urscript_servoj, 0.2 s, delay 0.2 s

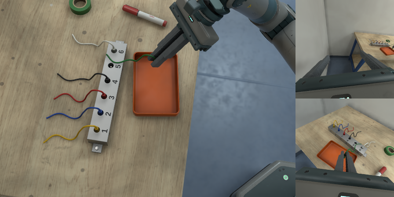R joints -42 46 93 130 -96 98 2, 266 -658 85, 65 -12 -75, -18 -98 0, 9. L joints 154 27 -145 134 164 12 169, 539 4 233, 50 -71 -50, -69 -67 27, 128. Torso joints 560. Camera 574 -310 947, -25 -29 -92, -81 59 3
servoj([-0.7333, 0.7979, 1.6235, 2.2706, -1.6676, 1.7171, 0.0386]) # right
rq_move(238) # right
servoj([2.6896, 0.4752, -2.5386, 2.3365, 2.8602, 0.2158, 2.9466]) # left
rq_move(0) # left
set_torso([0.560])

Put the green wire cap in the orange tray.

servoj([-0.7346, 0.6812, 1.5743, 2.3354, -1.6996, 1.7064, -0.0067]) # right
rq_move(255) # right
servoj([2.6893, 0.4737, -2.5382, 2.3352, 2.8608, 0.2157, 2.9471]) # left
